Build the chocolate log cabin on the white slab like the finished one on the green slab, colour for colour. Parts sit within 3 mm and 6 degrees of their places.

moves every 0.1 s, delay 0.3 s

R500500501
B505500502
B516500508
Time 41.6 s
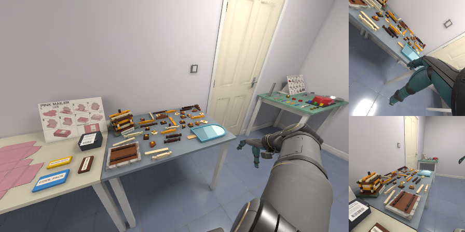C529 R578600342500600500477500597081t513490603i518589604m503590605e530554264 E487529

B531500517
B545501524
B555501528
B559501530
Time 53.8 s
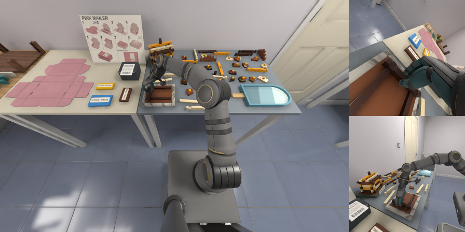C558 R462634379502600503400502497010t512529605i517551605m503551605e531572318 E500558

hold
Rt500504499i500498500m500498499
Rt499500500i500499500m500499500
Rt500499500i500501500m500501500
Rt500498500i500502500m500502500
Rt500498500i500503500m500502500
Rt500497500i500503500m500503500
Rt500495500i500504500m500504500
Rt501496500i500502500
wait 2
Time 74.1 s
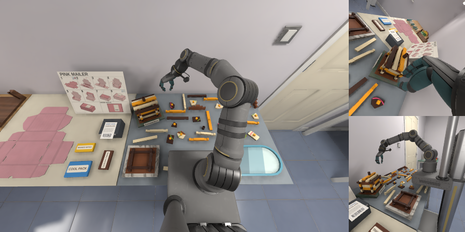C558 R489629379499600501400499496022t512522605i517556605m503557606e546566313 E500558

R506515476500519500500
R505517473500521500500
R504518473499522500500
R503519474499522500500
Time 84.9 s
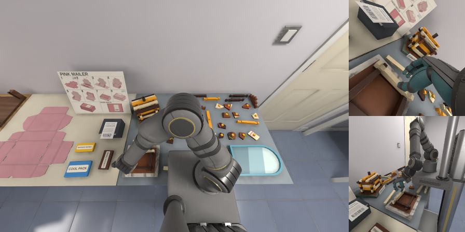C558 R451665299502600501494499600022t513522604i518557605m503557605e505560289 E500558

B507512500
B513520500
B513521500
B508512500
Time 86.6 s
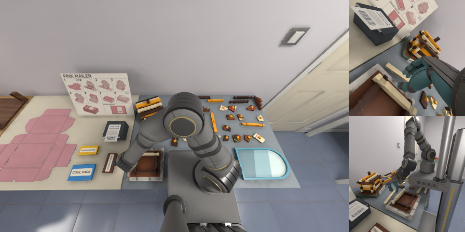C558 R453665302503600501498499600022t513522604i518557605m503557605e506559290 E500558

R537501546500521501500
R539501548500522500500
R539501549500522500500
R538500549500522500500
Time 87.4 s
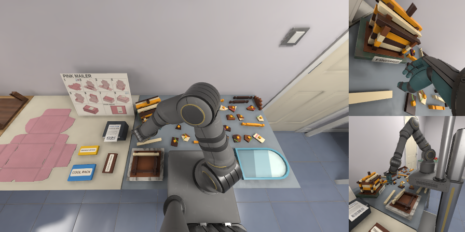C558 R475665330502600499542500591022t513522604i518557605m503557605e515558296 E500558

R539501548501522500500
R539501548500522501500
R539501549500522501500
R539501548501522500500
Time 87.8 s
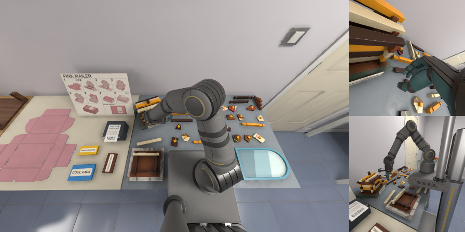C558 R489666348501600499566500575022t513522604i518557605m503557605e519560302 E500558

R538501548501522500500
R538501548501522500500
R538501548501522500500
R538501548501522500500
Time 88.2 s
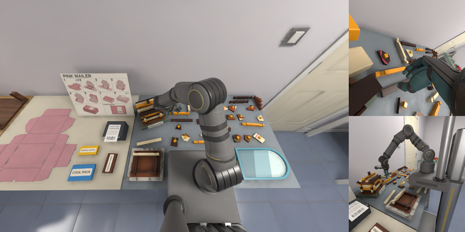C558 R502666365500600499584501554022t513522604i518557605m503557605e523565310 E500558

R537501547501522500500
R536503544501521500500
R529510536500517500500
R521518526501512500500
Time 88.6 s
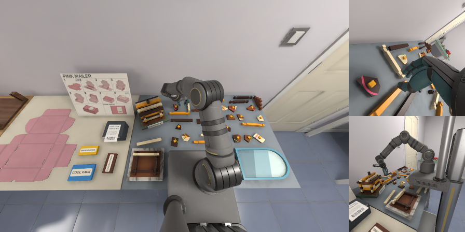C558 R515667382500600499596500529022t513522604i518557605m503557605e526574318 E500558

R511520514
R505518506501502500500
R501511501
hold
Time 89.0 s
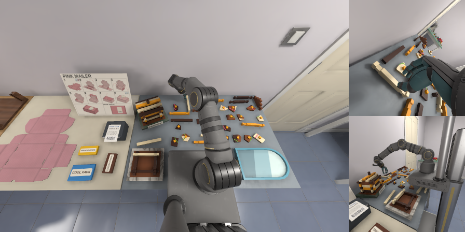C558 R526670395500600499600500507022t513522604i518557605m503557605e527589326 E500558

hold
hold
hold
hold
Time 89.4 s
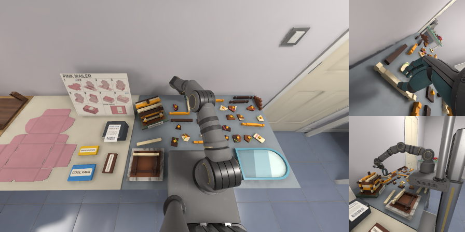C558 R527675397500600500600500505022t513522604i518557605m503557605e527594328 E500558

hold
R500505499
R500511498
R499516498500499500500
R500517498t500503500i500498500m500498500
R500514498t500505500i500496500m500496500
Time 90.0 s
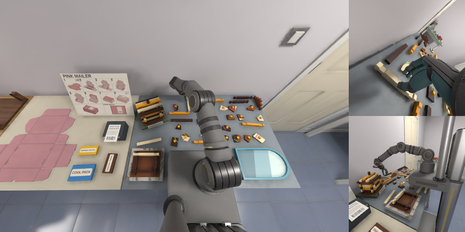C558 R527676397500600500600500505022t513522604i518557605m503557605e527594328 E500558

R501509499i500496500m500496500
Rt500504500i500496500m500495500
Rt500504500i500496500m500495500
Rt500504500i500496500m500495500
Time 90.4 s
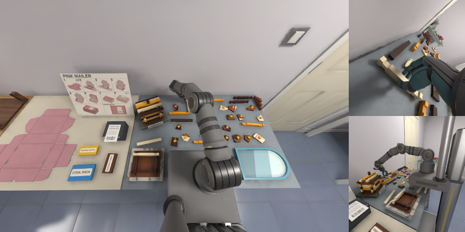C558 R527682396500600500600500506017t513525604i518554605m503554605e527597328 E500558

R500500500t500501500i500499500m500499500
Rt500505498i500498499m500499499
Rt501509497i499496498m500498498
hold
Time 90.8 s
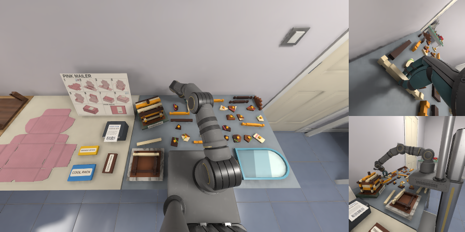C558 R527682396500600500600500506011t513527605i518551606m503550606e527597328 E500558

R501498500t500508498i500495499m500497499
R501492500
R501484499
R499474495500498500500
R496467489500496500500
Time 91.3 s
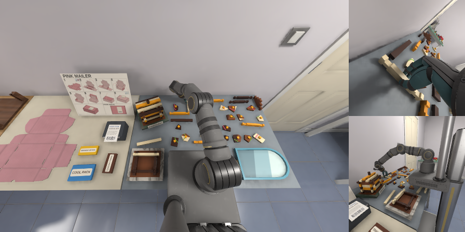C558 R527682396500600500600500506010t513528604i517551605m503551605e527597328 E500558

R488468474500491500500e500451481
R481475458500487500500e498445474
R476483446500483500500e496446469
R475489442500481500500e496454467
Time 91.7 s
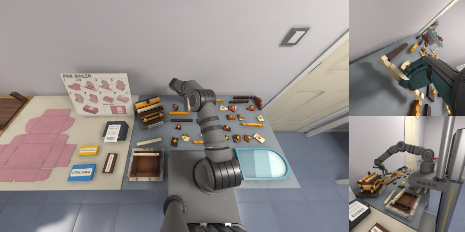C558 R526675395500600500600500508010t513528604i518550605m503551605e528590327 E500558

R474492442499481500500e495461467
R473494442499481500500
R472494442499481500500
R472494442499480500500
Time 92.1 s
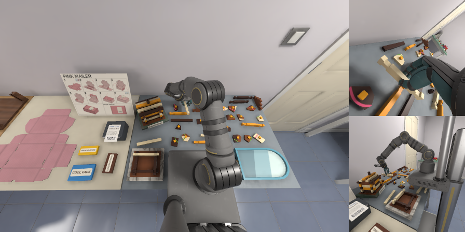C558 R518668378500600501596500527010t513528604i518550605m503551605e527571317 E500558

R471494442499480500500
R471494443499480500500
R471494444499481500500
R471494444499481500500
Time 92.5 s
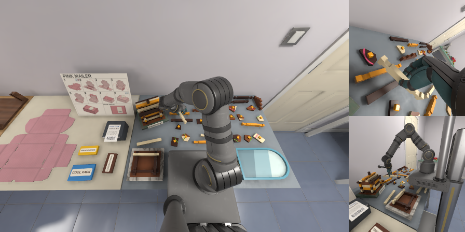C558 R508665357500600501587500549010t513528604i518550605m503551605e525560305 E500558

R470494445499480500500
R470494445499480500500
R470494445500480500500
R469494445500480501500
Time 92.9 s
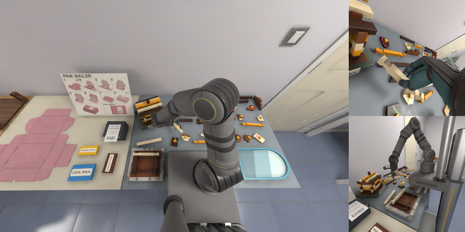C558 R498663337500600500572500569010t513528604i518550605m503551605e523554295 E500558

R468494445499480501500
R468494446499480500500
R468493446499480500500
R467493446499479500500
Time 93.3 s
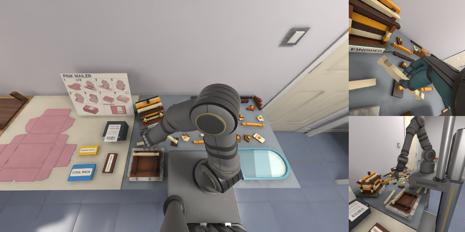C558 R487661317500600501553499585010t513528604i518550605m503551605e521551286 E500558

R467494447499479500500
R466496447500479500500
R466500449500480500500t505508498m500494498
R469505453499482501500
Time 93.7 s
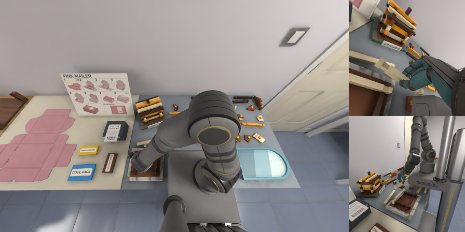C558 R475659297500600500530500596011t511528604i518549605m503552606e517551281 E500558

R477515465499486501500
R486523479499491501500
R494524491t500509497m501498499
R499518498
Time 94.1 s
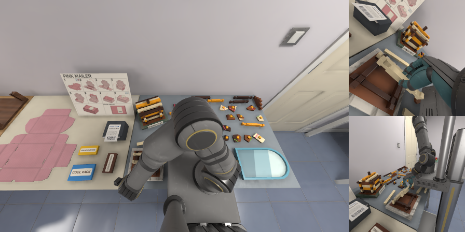C558 R463659279500600501505499600010t513527605i518550605m503550605e509554281 E500558

R501511500
R501506501500500500500
hold
hold
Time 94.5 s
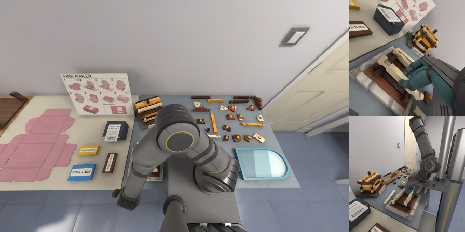C558 R459667273500600500497500600010t514528604i518550605m504550605e500560281 E500558

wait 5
R501501501501501501500
R502504501502501501500
R502508501
R501510501
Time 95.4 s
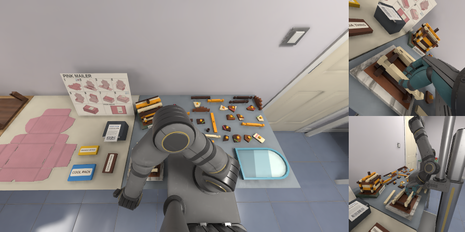C558 R459668273500600500497500600010t514528604i518550606m504551605e499561282 E500558

R501510501
R501509501
hold
hold
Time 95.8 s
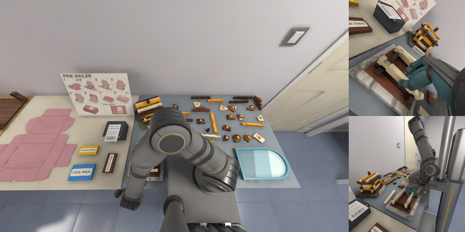C558 R459671273499600502498498600010t513528604i518550606m504551605e497563281 E500558

R501500501
hold
hold
hold
hold
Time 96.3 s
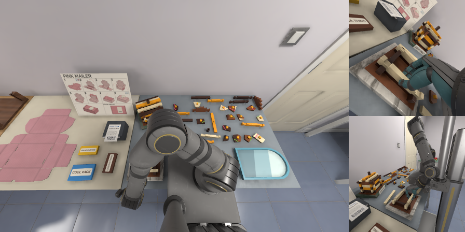C558 R459673273499600502498498600010t513528604i518550605m504550605e495565281 E500558

Rt500504499i500497499m500498499
Rt500501500i500499500m500499500
Rt500499500i500501500m500501500
Rt500499500i500502500m500502500
Rt500498500i500503500m500503500
Rt500497500i500503500m500503500
Rt500496500i500504500m500504500
Rt500498500i500504500
Rt500499500i500502500
hold
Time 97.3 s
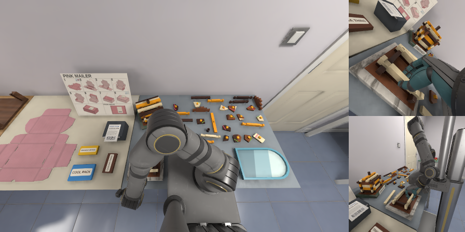C558 R459673273499600502498498600017t513524605i518554606m504554605e495565281 E500558

Rt500499500
hold
R501495501i499500500
R501488501
R501480507
R502473517
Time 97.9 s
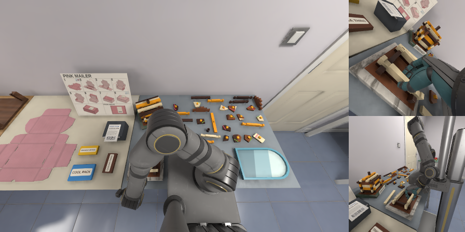C558 R459673273499600502498498600022t513522605i518557606m504556605e495565282 E500558

R504474533
R507481549
R510490560
R515496566
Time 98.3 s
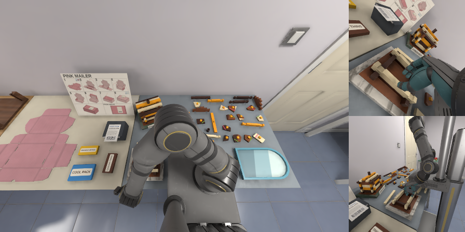C558 R459666277499600502498498600022t513522605i517557606m504556605e500561282 E500558

R519499566
R524501564
R528501561
R532501559
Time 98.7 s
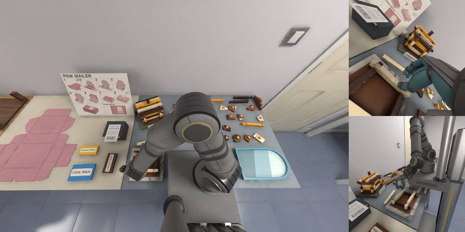C558 R462663297499600501498499600022t513522605i517557606m504556605e511554285 E500558

R536501557
R540501554500500500500
R543501552
R546501549
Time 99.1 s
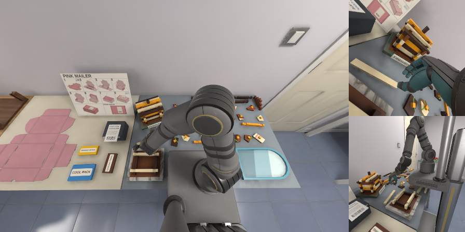C558 R472663319499600501498499600022t513522605i517557606m504556605e519552287 E500558

R549501547
R551501544
R554501541
R555501539
